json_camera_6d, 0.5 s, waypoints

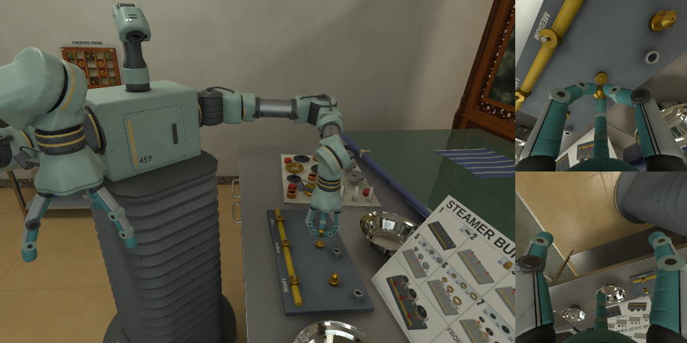R -282 98 509, -2 89 46, 72 -30 62, 142, tips 0 -82 147, 71 41 147, -71 41 147. L 190 175 904, -2 89 45, 23 -44 87, 11, tips 0 12 146, 13 -8 146, -12 -7 145. Base. Camera 641, 2 -89 -45
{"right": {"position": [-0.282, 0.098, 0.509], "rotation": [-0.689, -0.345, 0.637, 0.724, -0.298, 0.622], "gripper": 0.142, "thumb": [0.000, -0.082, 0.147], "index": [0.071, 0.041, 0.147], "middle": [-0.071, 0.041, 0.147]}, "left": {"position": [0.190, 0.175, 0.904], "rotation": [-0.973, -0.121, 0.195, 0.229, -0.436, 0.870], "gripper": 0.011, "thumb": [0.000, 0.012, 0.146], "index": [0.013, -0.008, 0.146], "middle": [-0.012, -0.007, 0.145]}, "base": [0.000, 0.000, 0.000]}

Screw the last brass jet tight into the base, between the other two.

{"right": {"position": [-0.281, 0.098, 0.509], "rotation": [-0.689, -0.345, 0.638, 0.724, -0.298, 0.622], "gripper": 0.142, "thumb": [0.000, -0.082, 0.147], "index": [0.071, 0.041, 0.147], "middle": [-0.071, 0.041, 0.147]}, "left": {"position": [0.190, 0.193, 0.916], "rotation": [-0.973, -0.121, 0.195, 0.228, -0.436, 0.870], "gripper": 0.000, "thumb": [0.000, -0.001, 0.138], "index": [-0.005, 0.002, 0.135], "middle": [0.005, 0.001, 0.135]}, "base": [0.000, 0.000, 0.000]}
